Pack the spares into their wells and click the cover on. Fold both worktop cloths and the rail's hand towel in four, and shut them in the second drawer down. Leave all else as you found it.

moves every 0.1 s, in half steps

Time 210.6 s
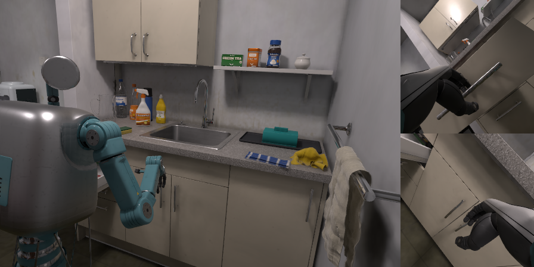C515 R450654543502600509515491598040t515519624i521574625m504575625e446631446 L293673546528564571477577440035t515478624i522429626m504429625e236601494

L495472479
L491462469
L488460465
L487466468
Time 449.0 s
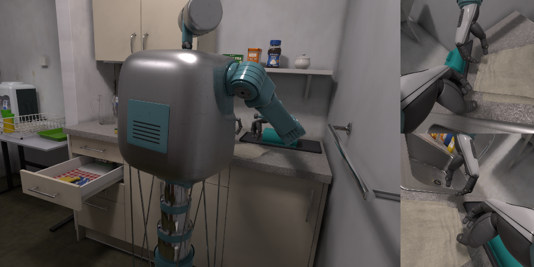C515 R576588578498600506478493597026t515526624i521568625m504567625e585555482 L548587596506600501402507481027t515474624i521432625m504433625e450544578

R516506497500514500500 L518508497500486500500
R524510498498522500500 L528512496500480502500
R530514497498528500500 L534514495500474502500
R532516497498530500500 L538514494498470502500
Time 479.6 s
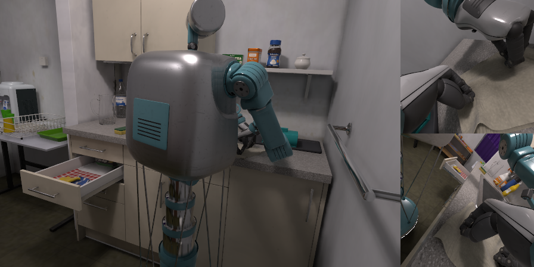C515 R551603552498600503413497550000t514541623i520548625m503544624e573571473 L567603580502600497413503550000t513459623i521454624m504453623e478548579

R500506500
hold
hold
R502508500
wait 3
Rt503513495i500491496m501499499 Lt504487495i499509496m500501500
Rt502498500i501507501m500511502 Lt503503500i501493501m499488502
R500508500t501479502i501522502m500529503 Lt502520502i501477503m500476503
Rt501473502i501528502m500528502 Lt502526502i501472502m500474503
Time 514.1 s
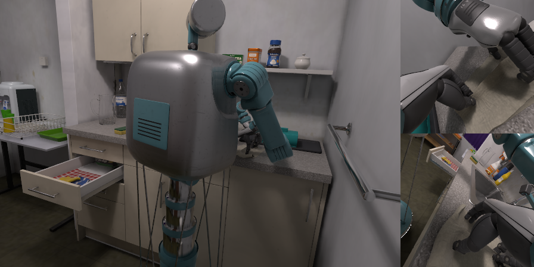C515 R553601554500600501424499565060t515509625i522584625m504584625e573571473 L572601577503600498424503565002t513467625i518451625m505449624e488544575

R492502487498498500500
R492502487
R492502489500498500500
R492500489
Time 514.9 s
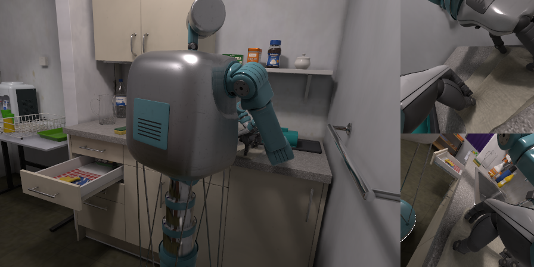C515 R549602549500600500422500563060t515509625i522585625m504584625e573572469 L572601577503600498424503565002t513467625i518451625m505449624e488544575

R495500493
hold
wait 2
R502500498t500505500i500494501m500495500
R504500497500498500500
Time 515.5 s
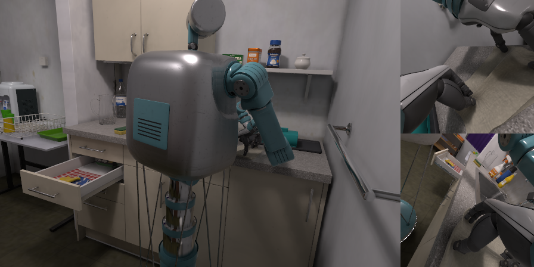C515 R549601548500600500422500563058t515510625i522583625m504583626e573573468 L572601577503600498424503565002t513467625i518451625m505449624e488544575

R504500497m500495500
R506500497t500504500i500495500m500495500
Rt500504500
R503500495m500499499
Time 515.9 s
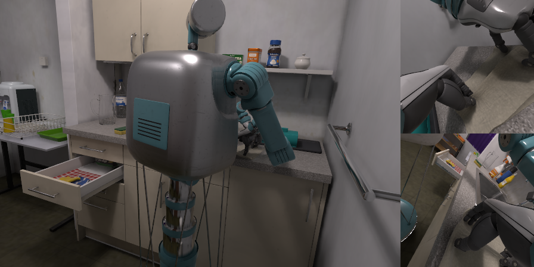C515 R550601548500600500422500562047t515515625i522577626m504577626e573572467 L572601577503600498424503565002t513467625i518451625m505449624e488544575

R503500495t501511499i499491499m500496499
R506500497498500500500t502518496i499487497m500493498
R504502499t502514497m500493499
R502504500t501506499i500495499m500495500
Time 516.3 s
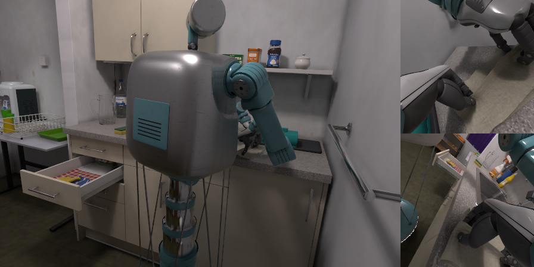C515 R551602547500600499422500562022t516531622i521565623m504570624e574572467 L572601577503600498424503565002t513467625i518451625m505449624e488544575

R500504498t500498501i500500501
R500504498t499496501
R500504500t499497501m500499501
Rt500498501
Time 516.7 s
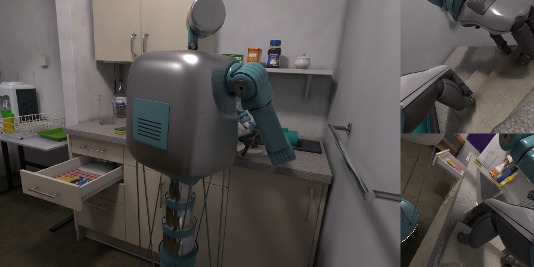C515 R551602547500600499422500562023t515528623i521565624m504568625e573572467 L572601577503600498424503565002t513467625i518451625m505449624e488544575

Rt500498501
Rm500499500
Ri500500501
R500502500
R500504500
R500506500m500499500
R500506500
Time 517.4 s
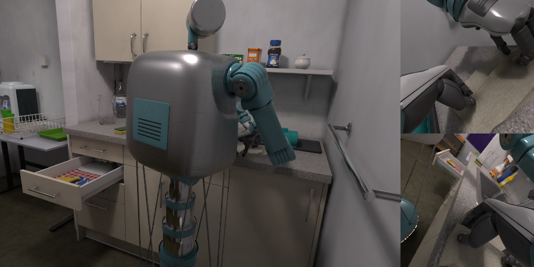C515 R551603547500600500421500562024t515526624i521564625m504567625e573572467 L572601577503600498424503565002t513467625i518451625m505449624e488544575

hold
R500506500500500500500
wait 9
Rt501505500i500498500m500498500
Rt502512498i500493498m500496499
Rt502519495i500488496m500494498
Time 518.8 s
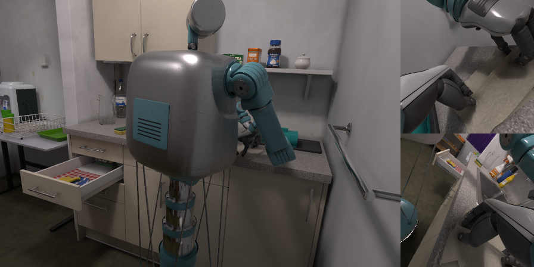C515 R551603547500600500421500562015t515532623i521560624m504563624e573572467 L572601577503600498424503565002t513467625i518451625m505449624e488544575

R500508498t502519494i500488496m500493498
R500506498500500498500
Ri500493498m500496499
Rt501509497i499492498m500497500
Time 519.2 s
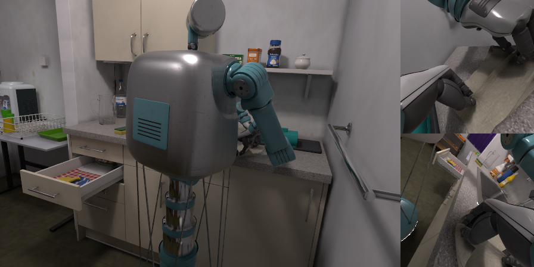C515 R551603547501600500421500562001t516541621i521556623m504557623e573573466 L572601577503600498424503565002t513467625i518451625m505449624e488544575

R502506498t501509497
Rt501510497i499491497m500497500
Rt501511496i500490497
R502508500m500497500
Rt501512496
R502508498i500489496m501497499
Rt501513495
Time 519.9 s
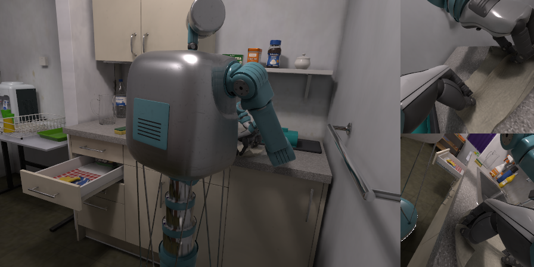C515 R551603547500600500421500562000t516541622i521555624m504554623e573573467 L572601577503600498424503565002t514467625i518451625m505449624e488544575

Rt501514495m500497499
hold
Ri498489496
Ri498488496m500497499
R500508498
Rt501515494i499488495
R502508498i499487495m501497499
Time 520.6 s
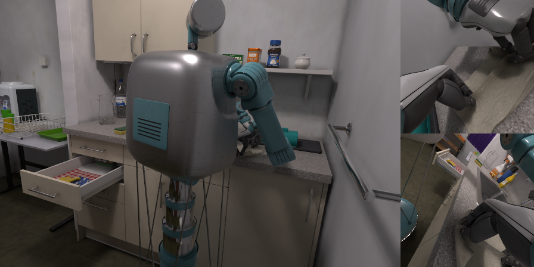C515 R551603547500600500421500562000t516540623i521554625m504552623e573573467 L572601577503600498424503565002t514467625i518451625m505449624e488544575

R502502498 L502496500
R502494498498500500500 L500490500500498500500
R502486500500498502500 L500484500500496500500
R502480500t502516494 L500482500500496500500
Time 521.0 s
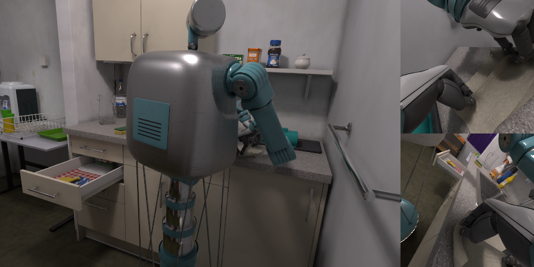C515 R551601547500600500421500561000t516540623i520554625m505552624e574572467 L572599577503600498423503563002t513467625i518451625m505449624e486544576

R500480500500498502500m500496499 L500482500498496500500
R500480500500498502500 L500484500498494500500
R500480500500496502500t502517493m500496498 L500484500
R500480500i500486495 L500484500500496500500
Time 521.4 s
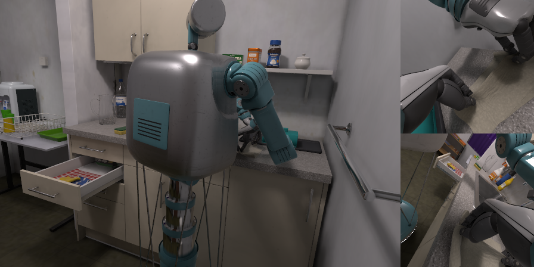C515 R551597547499600500420499560000t516540623i520554625m505552624e575571468 L572596577503600498421503561002t513467625i518451625m505449624e485544577

R500480500500498502500 L500484500500496500500
R500482500502498502500 L500486500500496500500
R500488500m500496498 L500490500
L500496500500498500500
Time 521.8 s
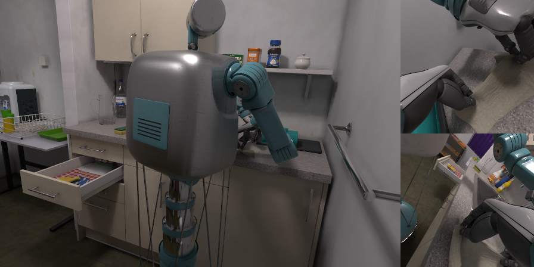C515 R551593547498600501419498559000t516540623i521553625m505551624e576570469 L572593576503600498419503559002t513467625i518451625m505449624e484543578

Rt502518493
hold
Ri499486494 L500500500
Rm500496498
hold
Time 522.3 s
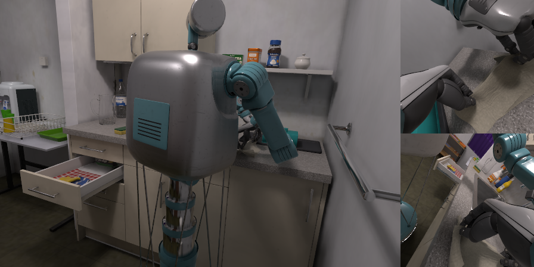C515 R551593547498600501419498559000t516540623i523553626m505551624e576570469 L572593576503600498419503558002t513467625i518451625m505449624e484543578

hold
hold
R500488500 L500488500
R500472500 L500474500
R500458500500500502500 L500460502
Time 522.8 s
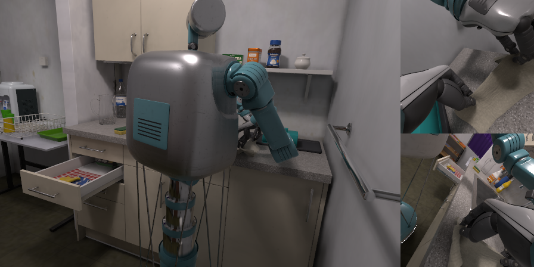C515 R551591547498600501419498559000t516540623i523553626m505551624e577569470 L572590576503600498419503558002t513467625i518451625m505449624e483543579

R500452502 L500454500
R500450502 L500452500e498476514
R498450500 L500454502
R500460500 L498462500
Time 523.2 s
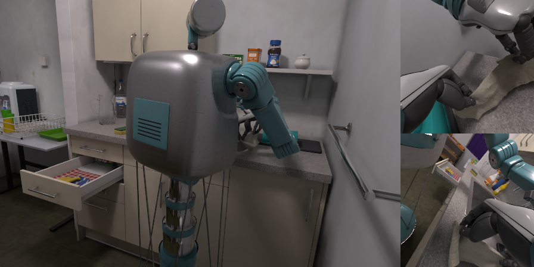C515 R551580547497600501419497559000t516541623i523553626m505551624e579566473 L572580577503600498419503558002t513467625i518451625m505449624e483538582

R500470500500498500500 L500470500
R500484500 L500484500
hold
hold
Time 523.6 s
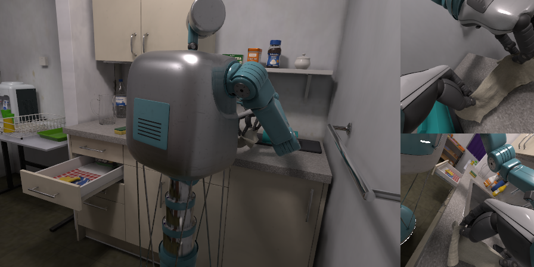C515 R551576548497600501419497558000t516541623i523553626m505551624e580565475 L572576577503600498419503558002t513467625i518451625m505449624e483537583

R500500500
hold
hold
hold
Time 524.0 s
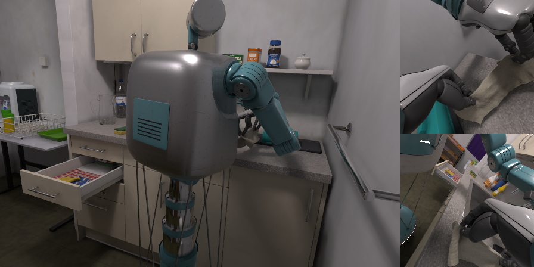C515 R551576548497600501419497558000t516541623i523553626m505551624e580565475 L572576577503600498419503558002t513467625i518451625m505449624e483537583

hold
hold
hold
hold
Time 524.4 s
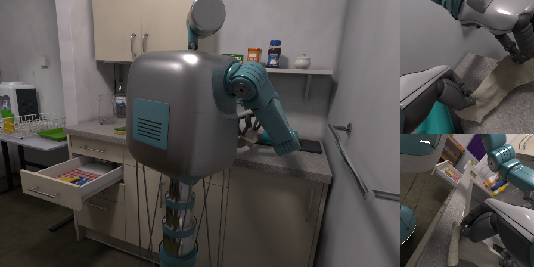C515 R551576548497600501419497558000t516541623i523553626m505551624e580565475 L572576577503600498419503558002t513467625i518451625m505449624e483537583

hold
hold
hold
hold
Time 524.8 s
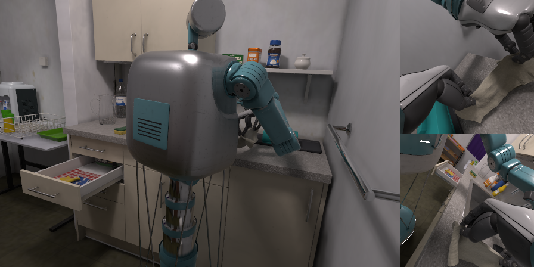C515 R551576548497600501419497558000t516541623i523553626m505551624e580565475 L572576577503600498419503558002t513467625i518451625m505449624e483537583

hold
hold
B499501500
B496504501
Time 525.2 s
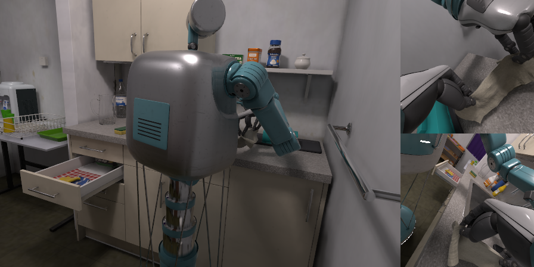C515 R551576548497600501419497558000t516541623i523553626m505551624e579565475 L571576577503600498419503558002t513467625i518451625m505449624e483537582

B490509504
B484514506
B478520508
B472525510
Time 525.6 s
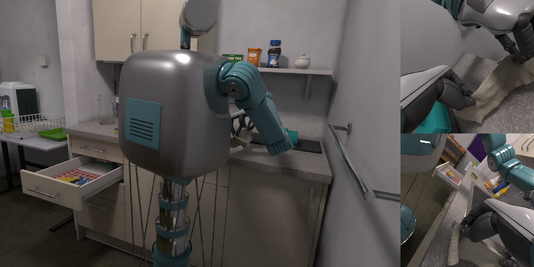C515 R541576547497600501418497557000t516541623i523553626m505551624e571565475 L561576577503600498418503557002t513467625i518451625m505449624e473537581

B467529512
B462533514
B458537515
B455540516
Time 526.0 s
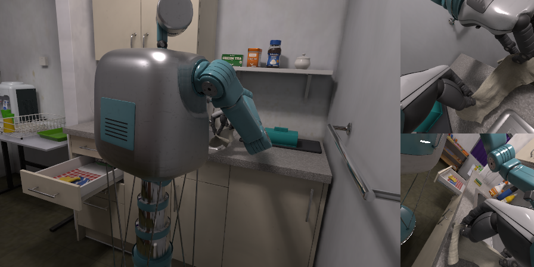C515 R517576546497600501415497553000t516541623i523553626m505551624e549565475 L535576576503600498416503554002t513467625i518451625m505449624e447537577

B453542517
B450544518
B449545519
B448545519
